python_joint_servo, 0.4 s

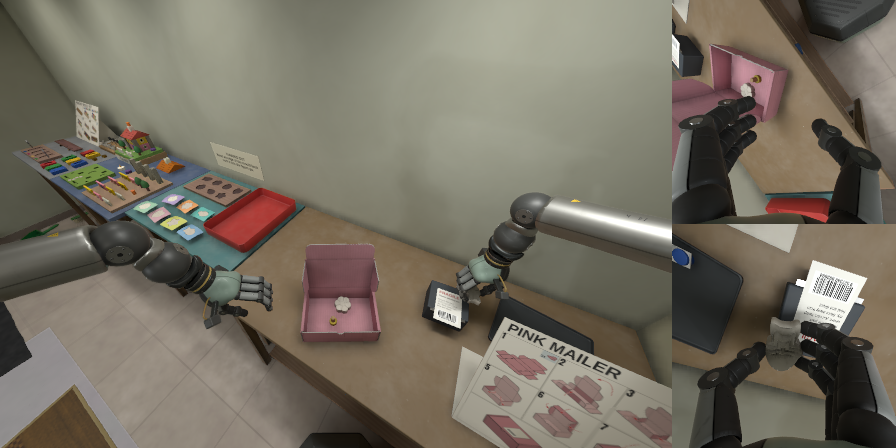R joints 98 62 -114 95 -72 2 39, 510 -414 137, 0 0 -100, 10 100 0, 38, tips 0 -29 145, 23 26 146, 0 27 147, -23 18 147. L joints 98 72 -110 126 -52 8 66, 432 209 196, 9 -49 -87, -18 85 -50, 65, tips 0 42 145, 23 -40 146, 0 -40 146, -23 -41 146. Torso joints 803. Base. Head 0 41. Camera 139 -1 737, 75 0 -66, 0 -100 0
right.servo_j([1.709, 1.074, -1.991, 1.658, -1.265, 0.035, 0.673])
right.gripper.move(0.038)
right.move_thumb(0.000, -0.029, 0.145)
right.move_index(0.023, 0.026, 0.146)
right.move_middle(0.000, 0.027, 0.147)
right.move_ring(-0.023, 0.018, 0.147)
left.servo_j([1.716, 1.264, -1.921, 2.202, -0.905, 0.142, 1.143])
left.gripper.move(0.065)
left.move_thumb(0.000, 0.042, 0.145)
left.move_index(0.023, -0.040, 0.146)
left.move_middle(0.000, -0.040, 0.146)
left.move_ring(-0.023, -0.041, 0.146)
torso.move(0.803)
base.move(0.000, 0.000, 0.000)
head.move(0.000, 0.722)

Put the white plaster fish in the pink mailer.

right.servo_j([1.678, 0.906, -1.952, 1.822, -1.267, -0.015, 0.837])
right.gripper.move(0.023)
right.move_thumb(0.000, -0.018, 0.142)
right.move_index(0.023, 0.021, 0.145)
right.move_middle(0.000, 0.020, 0.145)
right.move_ring(-0.023, 0.012, 0.145)
left.servo_j([1.711, 1.264, -1.924, 2.202, -0.899, 0.137, 1.139])
left.move_middle(0.000, -0.041, 0.146)
torso.move(0.806)
head.move(0.000, 0.724)
